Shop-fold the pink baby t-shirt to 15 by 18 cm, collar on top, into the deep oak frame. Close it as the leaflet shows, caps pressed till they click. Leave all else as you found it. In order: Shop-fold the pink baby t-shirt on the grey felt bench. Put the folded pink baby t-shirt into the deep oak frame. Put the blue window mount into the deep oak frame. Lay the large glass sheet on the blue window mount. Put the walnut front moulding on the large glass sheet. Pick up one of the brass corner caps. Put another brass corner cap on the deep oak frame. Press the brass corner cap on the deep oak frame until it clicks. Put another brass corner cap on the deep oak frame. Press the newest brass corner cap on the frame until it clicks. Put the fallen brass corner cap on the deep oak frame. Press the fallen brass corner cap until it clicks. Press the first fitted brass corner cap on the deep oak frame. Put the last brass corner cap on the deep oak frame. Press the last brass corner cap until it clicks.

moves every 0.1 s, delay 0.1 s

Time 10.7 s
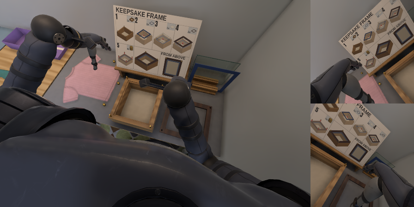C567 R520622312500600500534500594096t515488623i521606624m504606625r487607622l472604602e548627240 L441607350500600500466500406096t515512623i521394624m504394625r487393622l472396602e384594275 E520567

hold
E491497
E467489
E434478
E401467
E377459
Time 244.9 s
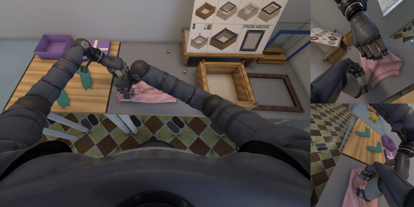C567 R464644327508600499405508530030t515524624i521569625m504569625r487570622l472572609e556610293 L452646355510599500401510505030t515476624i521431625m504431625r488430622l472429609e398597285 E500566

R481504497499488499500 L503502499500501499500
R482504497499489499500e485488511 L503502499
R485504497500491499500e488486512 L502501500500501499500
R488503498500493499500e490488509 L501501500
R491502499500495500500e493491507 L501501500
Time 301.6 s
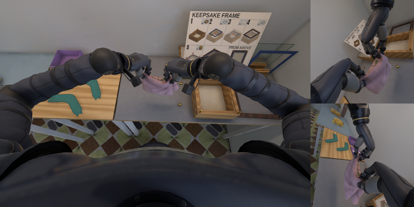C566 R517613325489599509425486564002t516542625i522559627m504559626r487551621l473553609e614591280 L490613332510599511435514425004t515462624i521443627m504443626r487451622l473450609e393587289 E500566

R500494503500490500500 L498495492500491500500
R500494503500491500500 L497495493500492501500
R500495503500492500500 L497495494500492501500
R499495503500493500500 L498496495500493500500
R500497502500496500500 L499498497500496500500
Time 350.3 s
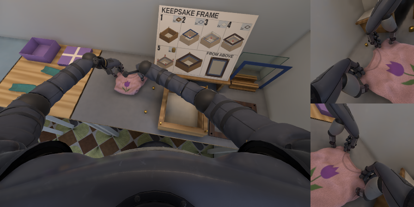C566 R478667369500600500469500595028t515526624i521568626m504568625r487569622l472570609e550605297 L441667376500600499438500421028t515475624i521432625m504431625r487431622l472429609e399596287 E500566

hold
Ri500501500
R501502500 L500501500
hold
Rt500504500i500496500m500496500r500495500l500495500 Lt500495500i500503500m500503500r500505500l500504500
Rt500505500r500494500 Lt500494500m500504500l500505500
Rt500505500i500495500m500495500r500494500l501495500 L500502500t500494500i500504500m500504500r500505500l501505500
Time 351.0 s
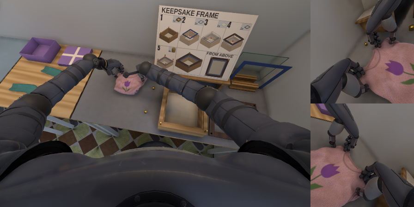C566 R479668369500600500469500595026t515526624i521567625m504568625r487568622l472570609e550604298 L441668376500600500438500421026t515474624i521433625m504432625r487432622l472430609e399597287 E500566

Rt500505500i500495500m500495500r500494500l501494500 Lt500495500i500504500m500504500r500506500l501505500
Rt500504500i500495500m500495500r500494500 Lt500495500i500504500m500504500r500506500l500505500
Rt500505500i500494500m500495500r500494500l500495500 Lt500495500i500504500m500504500r500506500
Rt500505500i500494500m500495500r500494500l500495500 Lt500495500i500505500m500505500r500506500l500504500
Rt500505500i500494500m500495500r500494500l500495500 Lt500494500i500505500m500505500r500506500l500504500
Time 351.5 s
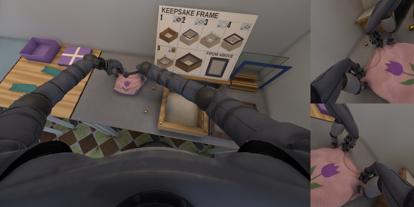C566 R479668369500600500469500595012t515533625i521561626m504560625r487558622l473561609e550604298 L441668376500600500438500421014t515466625i521437625m504438625r487442622l472438609e399597287 E500566

Rt500505500i500493500m500495500r500494500l500495500 Lt500494500i500506500m500505500r500506500l500504500
Rt500506500i500493500m500495500r500494499l500495500 Lt500493500i500506500m500505500r500506500l500504500
Rt500506500i500492499m500494500r500495499l500495500 Lt500492499i500507499m500505500r500506500l500505500
Rt500508499i500491497m500494499l500494500 Lt500491499i500508499m500506500l500505500
Rt500507499i499495499m500493499 Lt500495499i500504499m500507499l501505500
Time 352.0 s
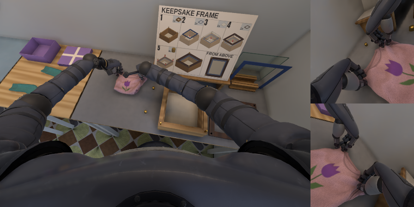C566 R479667369500600500469500595002t515537626i522554627m504554626r487549621l472553609e550604298 L441668376500600500438500421004t515462626i521442626m504444626r487451622l472444609e399597287 E500566

Rt500510497i499494498m500497498 Lm500508499l501505500
Rt501517495i499492497m500495497 Lt500493498i499505498m500504498
Rt501522492i499489496m501494496 Lt500484496i499508498m500504497
Ri499489496 Lt501478494i499511497m501505497
Lt502476492i499512496m501506497
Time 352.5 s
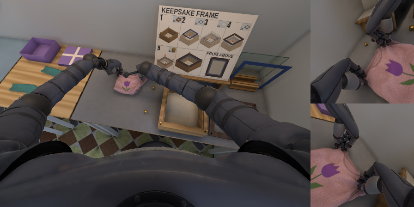C566 R479667369500600500469500595000t515537626i522550626m504552626r487547621l472549609e550604298 L441668376500600500438500421002t515462626i521443626m504446627r487453622l473451609e399597287 E500566

hold
hold
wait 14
R500499499 L500500499
R500496498 L500496498
R500491497 L499491497
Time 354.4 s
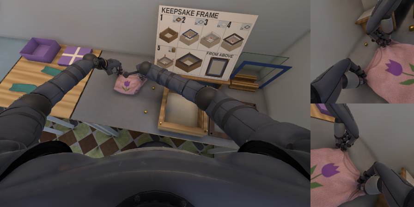C566 R479667369500600500469500595000t515537626i522550626m505553626r487547621l472549609e550604298 L441667376500600500438500421000t515459626i522443627m504445627r487453622l473451609e399596287 E500566

R499487496 L499486497
R499483496 L499482497e490491498
R499482496 L499482496e489490497
R500484496 L499485496
R500488497 L500488496500500500500
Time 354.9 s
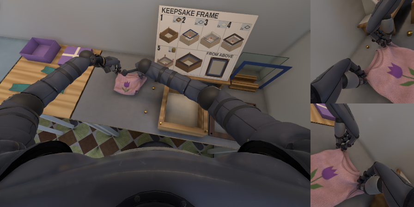C566 R478660367500600500469500595000t515537626i522550626m505552626r487547621l472549609e553604299 L440660374500600500438500421000t515459626i522443627m504445627r487453622l473451609e394593285 E500566

R500492498 L500491498
R500494499 L500494499
hold
R500499500
hold
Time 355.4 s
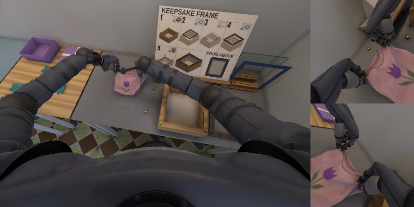C566 R478656366500600500469500595000t515537626i522550626m505552626r487547621l472549609e554603299 L440656373500600500438500421000t516459626i522443627m504445627r487453622l473451609e392592284 E500566

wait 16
L500499499
R500497497 L500497497
R499495495501500500500 L499495495501500500500
R498492492 L498492492
R498490489501500500500 L498490489501500500500
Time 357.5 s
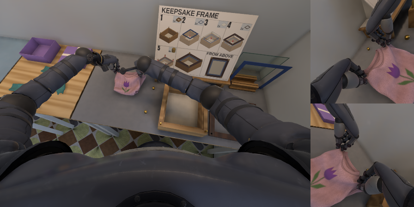C567 R478655365500600500469500595000t515537626i522550626m505552626r487547621l472549609e555604299 L440655372500600500438500421000t516459626i522443627m504445627r487453622l473451609e391591283 E500566

R498488487502500499500 L498488486502500499500
R498487485502500499500 L498487485502500499500
R497488483502500500500 L497488484502500500500
R497490483502500500500 L498490483502500500500
R497492482502500499500e504502498 L497492482502500499500
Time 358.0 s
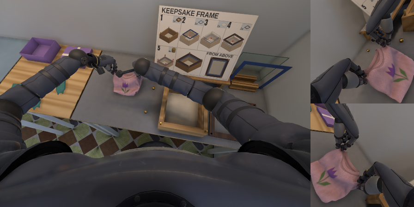C566 R477649358501600504469497595000t515537626i522550626m505552626r487547621l472549609e557605297 L439649365500600504438503421000t516459626i522443627m504445627r487453622l473451609e384588277 E500566

R497493482502500499500 L497493482502500499500
R497493481502500499500 L497493481502500499500
R497493481502500500500 L497493481502500500500
R496495481503500500500 L497494481503500500500
R497497481503500499500 L497496481
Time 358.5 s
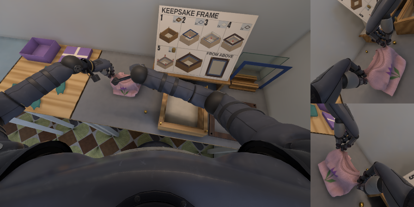C566 R475645348501600508469493595000t515537626i522550626m505552626r487547621l472549609e559607295 L437645355501600508439507421000t516459626i522443627m504445627r487453622l473451609e377585268 E500566

R496499480502500499500 L497499481502500499500
R496502480502500500500 L497502480503500499500
R496503480502500500500 L497503480
R497503480502500499500e500504495 L497502480502500499500
R497503480503500499500 L497503480503500499500
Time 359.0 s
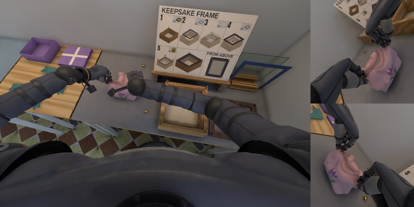C566 R473645338502599513469488594000t515537626i522550626m505552626r487547621l472549609e559611291 L435645345502599513439512422000t516459626i522443627m504445627r487453622l473451609e372580259 E500566

R497502481503500499500 L496504480503500500500
R496504480502500499500 L496504480502500500500
R496505480502500500500 L497504481502500499500
R497507482502500500500 L497507482502500499500
R497509482502499499500 L497509482502500500500
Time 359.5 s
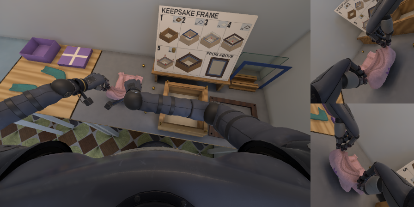C566 R471647327503598518469484594000t515537626i522550626m505552626r487547621l472549609e558614287 L433646334503598518439516422000t516459626i522443627m504445627r487453622l473451609e368576250 E500566

R497509483503500499500 L497509482502500500500
R497509482503500500500 L497510482502500500500
R497509482502500500500e498505493 L497510482503500500500
R497510482502500500500e497504494 L497510482
R497510483502500499500 L497510483502500499500
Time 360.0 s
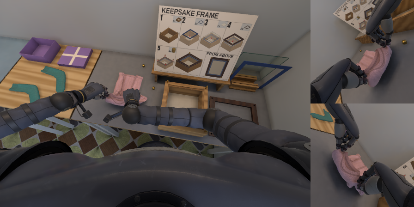C566 R470651318504597522469480593000t515537626i522550626m505552626r487547621l472549609e557617282 L432651325504597522439520423000t516459626i522443627m504445627r487453622l473451609e366574243 E500566

R497510483502500499500 L497510483502500499500
R497511484502500500500 L497512483502500500500
R497513484502500500500 L498513485502500500500
R498514485502500500500 L498514486502500500500
R498515486502500500500 L498514486502500500500
